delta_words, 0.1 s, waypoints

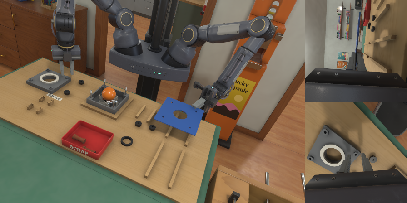R -283 573 903, 0 100 0, 92 0 39, 29. L 274 537 734, -66 0 -75, 0 100 0, 4. Base. Camera 634, 11 59 80, 98 -18 0

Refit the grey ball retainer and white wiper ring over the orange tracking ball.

R down 14 near 1 ccw 1 L right 1 tipaway 0 close 4 B500501500
